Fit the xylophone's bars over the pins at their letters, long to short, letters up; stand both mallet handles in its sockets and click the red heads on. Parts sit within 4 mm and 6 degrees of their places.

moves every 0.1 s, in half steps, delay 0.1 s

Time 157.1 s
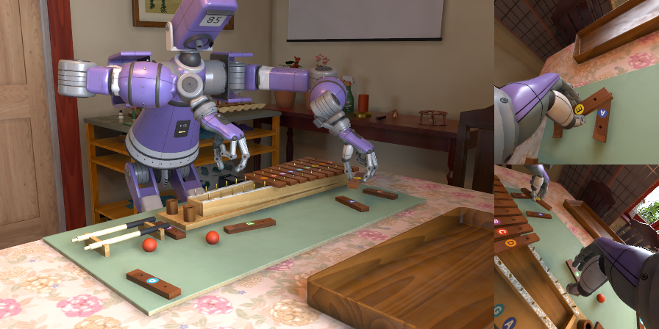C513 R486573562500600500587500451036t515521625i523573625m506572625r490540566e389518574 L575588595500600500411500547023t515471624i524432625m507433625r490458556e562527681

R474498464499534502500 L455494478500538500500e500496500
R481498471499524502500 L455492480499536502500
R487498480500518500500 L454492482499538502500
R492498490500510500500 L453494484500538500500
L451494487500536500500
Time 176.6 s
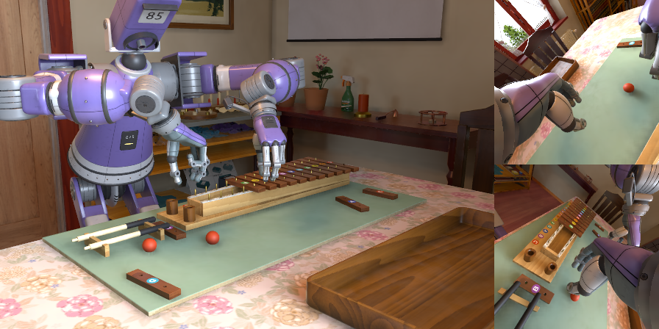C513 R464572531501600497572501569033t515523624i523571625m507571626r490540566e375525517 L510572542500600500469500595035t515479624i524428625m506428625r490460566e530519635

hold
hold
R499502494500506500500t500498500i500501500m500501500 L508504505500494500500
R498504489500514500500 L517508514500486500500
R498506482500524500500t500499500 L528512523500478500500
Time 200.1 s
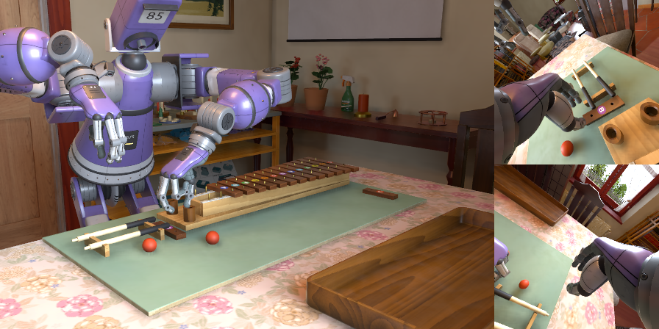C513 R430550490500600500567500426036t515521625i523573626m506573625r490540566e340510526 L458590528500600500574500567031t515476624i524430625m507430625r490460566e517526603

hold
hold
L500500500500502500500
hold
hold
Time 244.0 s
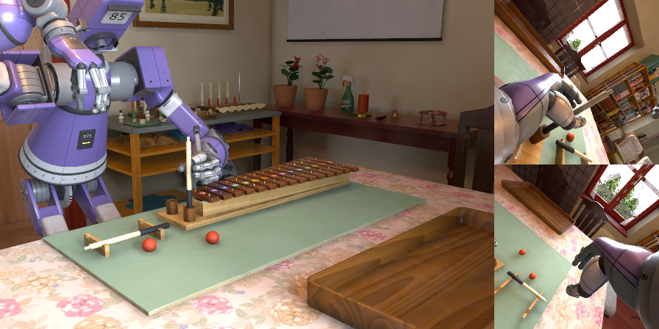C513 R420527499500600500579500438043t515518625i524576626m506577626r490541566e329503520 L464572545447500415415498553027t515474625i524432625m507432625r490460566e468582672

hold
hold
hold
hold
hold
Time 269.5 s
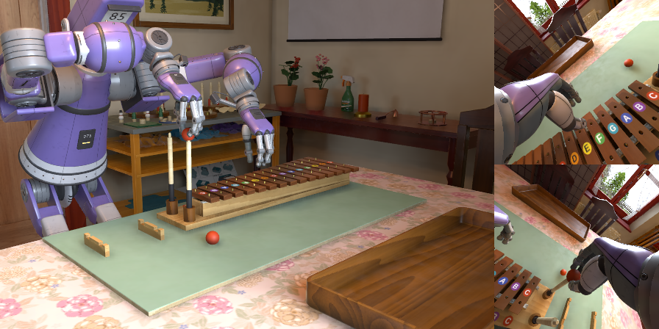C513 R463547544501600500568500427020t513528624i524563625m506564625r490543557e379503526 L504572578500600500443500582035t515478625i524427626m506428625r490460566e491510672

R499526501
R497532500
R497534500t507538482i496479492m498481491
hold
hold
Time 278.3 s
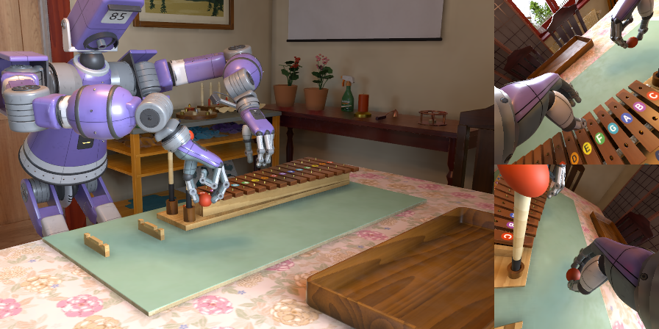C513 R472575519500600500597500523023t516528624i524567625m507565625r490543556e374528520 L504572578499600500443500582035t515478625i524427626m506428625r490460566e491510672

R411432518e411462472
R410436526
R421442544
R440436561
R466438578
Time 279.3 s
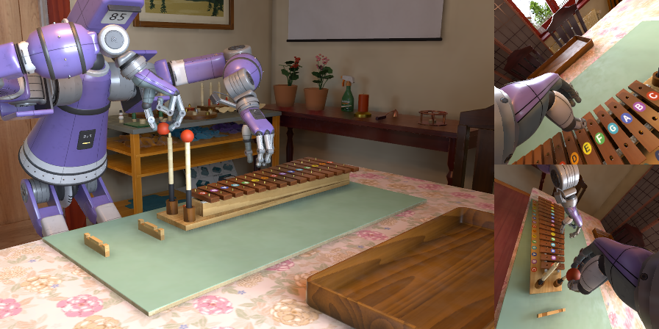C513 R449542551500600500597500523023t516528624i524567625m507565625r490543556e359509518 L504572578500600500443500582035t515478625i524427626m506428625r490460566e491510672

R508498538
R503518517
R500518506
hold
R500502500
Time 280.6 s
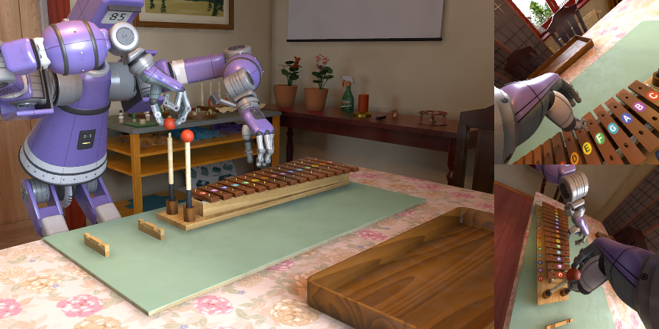C513 R450543558500600500597500523023t516528624i524567625m507565625r490543556e361509518 L504572578500600500443500582035t515478625i524427626m506428625r490460566e491510672

R499510501t501514496
R500512500
R500512500
R500510500e497496500
R500508500e497496500
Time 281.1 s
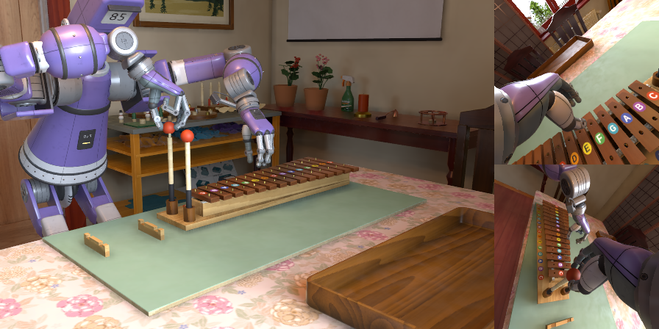C513 R450546558500600500597500523023t515528624i524567625m507565625r490543556e360510518 L504572578500600500443500582035t515478625i524427626m506428625r490460566e491510672

hold
hold
R500500500 L500500500
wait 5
R501502499t502518495i498490498m499492497r500500501
R501504499t504531488i497484495m499486494
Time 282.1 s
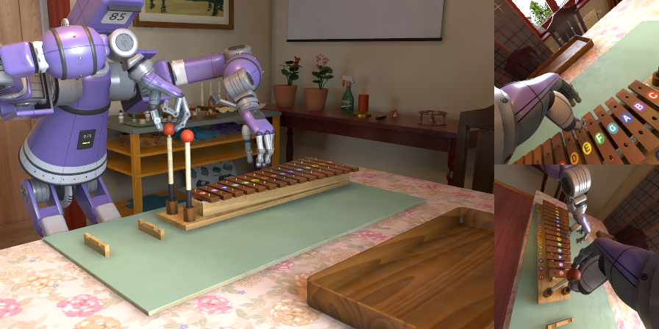C513 R450547558500600500597500523023t515528624i524567625m507565625r490543556e360510518 L504573578500600500443500582035t515478625i524427626m506428625r490460566e491510672

R500510500t506539481i497479492m499482491
R499514499t506539481i497478492m499482491
R499518499m499481491
R497522500r500500499
R496524499t505538482i498477492
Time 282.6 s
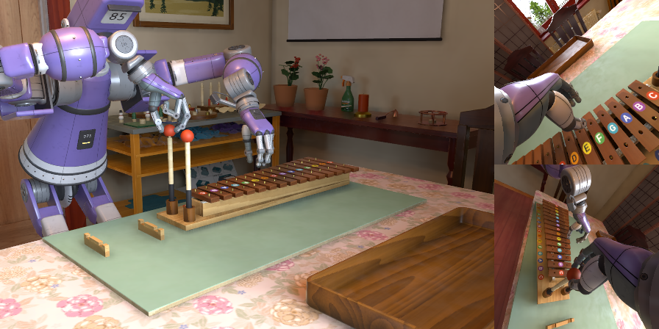C513 R450548558501600500597499523021t515530624i523567625m505565624r490543556e360511517 L504572578500600500443500582035t515478625i524427626m506428625r490460566e491510672

R497524497
hold
R499522499
hold
hold
R499514499
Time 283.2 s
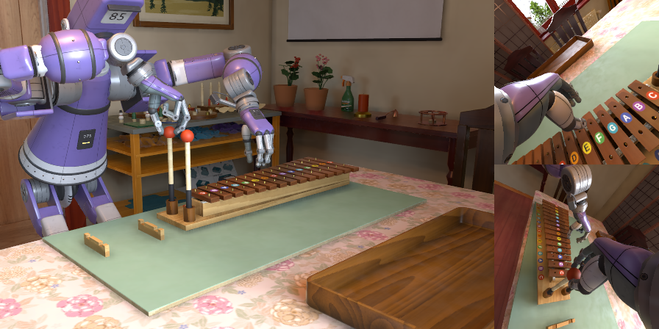C513 R450549558501600501597498523021t515530624i524567625m505565624r490543556e360511517 L504572578500600500443500582035t515478625i524427626m506428625r490460566e491510672

R500506500
R501502499
R501500499t503530488i498484495m500486495
Rt501511497i499494498m500495498
Rt500499500i500501500m500501500
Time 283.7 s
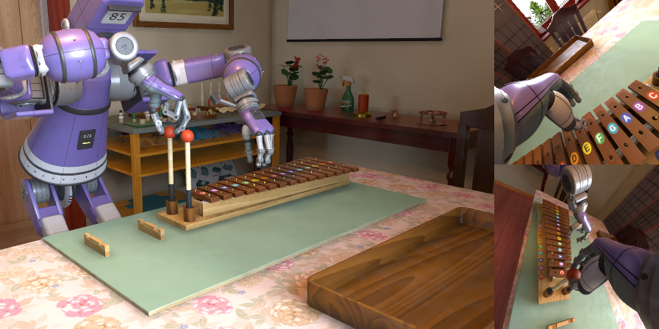C513 R450548558500600501597500523021t515529624i524567625m505565625r490543556e360511517 L504573578500600500443500582035t515478625i524427626m506428625r490460566e491510672

Rt500499500i500501500
Rt500499500i500502500m500502500
Rt500499500i500502500m500502500
Rt500494500i500506500m500506500r500499502
Rt501490500i500509500m501509500r500499505
Rt500492500i500506500m501507500r500499505
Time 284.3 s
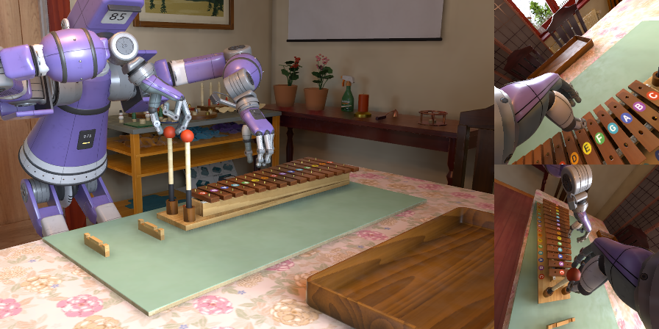C513 R450549558500600500597500523033t515523624i524573625m505571625r490542557e360511517 L504573578500600500443500582035t515478625i524427626m506428625r490460566e491510672

Rt500497500i500501500m501503500r500499506
Rr500499505
Rr500499504
hold
Rr500500501
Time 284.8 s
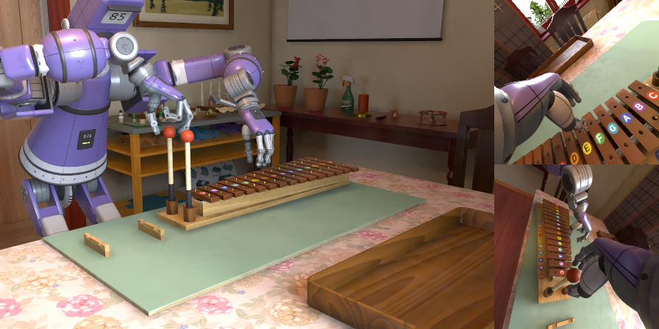C513 R450549558500600500597500523042t515518624i524576625m506576625r490540565e360511517 L504573578500600500443500582035t515478625i524427626m506428625r490460566e491510672

Rr500500501
R500498500
R500482500
R497462500t500497500i500503500m500503500
R486444498t500491500i500508500m500509500
R470438497i500508500e473468502
R440448491
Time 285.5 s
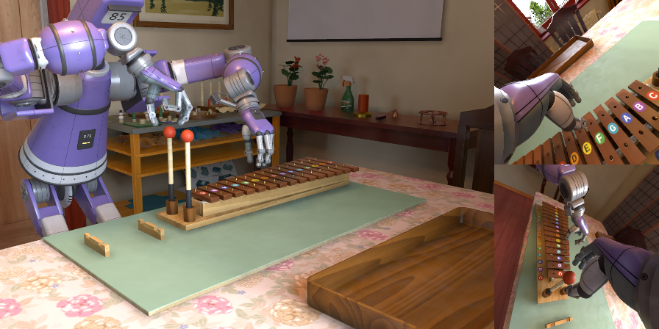C513 R448540557500600500597500523053t515513624i524581626m506581625r490540566e358506518 L504573578500600500443500582035t515478625i524427626m506428625r490460566e491510672

R415468486
R409480483
R417484486
R440488491
R460492493
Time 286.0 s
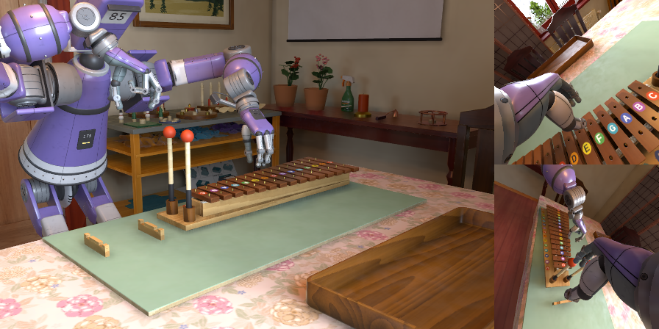C513 R427532554501600500597499523059t515510624i524584625m506584625r490540566e338507517 L504573578500600500443500582035t515478625i524427626m506428625r490460566e491510672

R480498495
R493500499
hold
hold
L502488510t500502500i500499500m500499500
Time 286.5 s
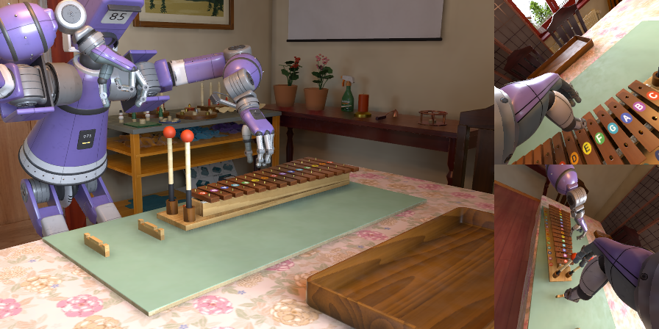C513 R423531553500600500597500523059t515510624i524584625m506584625r490540566e336507517 L504573578500600500443500582035t515478625i524427626m506428625r490460566e491510672

L504474523t500507500i500494500m500493500e495504528
L505456538t500510500i500491500m500490500e492508544
L507442551e488508551
L506438552e485506554
L506444547e487512543
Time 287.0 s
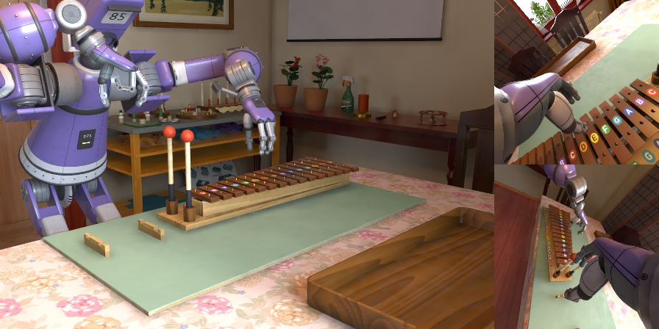C513 R423531553500600500597500523059t515510624i524584625m506584625r490540566e336507517 L506562587500600500443500582054t515488625i524419626m506418625r490460566e488512684

L504460534
L504476523
L502488510
L500496503
hold
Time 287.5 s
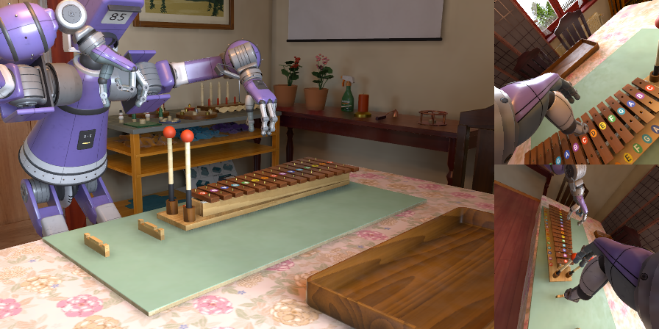C513 R423531553500600500597500523059t515510624i524584625m506584625r490540566e336507517 L506554594500600500443500582055t515488625i524418626m506418625r490460566e487513689

hold
hold
hold
hold
hold
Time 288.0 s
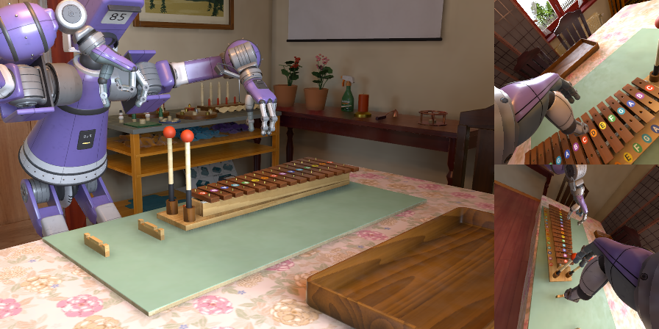C513 R423531553500600500597500523059t515510624i524584625m506584625r490540566e336507517 L506554594500600500443500582055t515488625i524418626m506418625r490460566e487513689

hold
hold
hold
hold
hold
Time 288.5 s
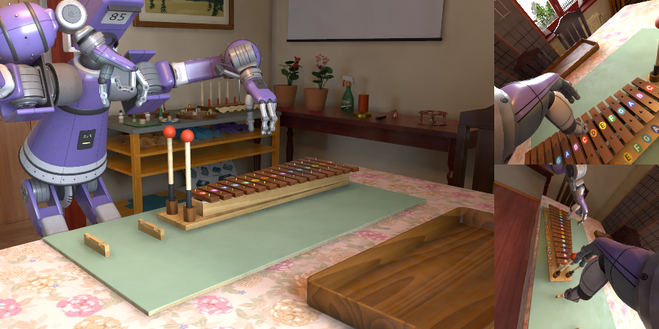C513 R423531553500600500597500523059t515510624i524584625m506584625r490540566e336507517 L506554594500600500443500582055t515488625i524418626m506418625r490460566e487513689

done
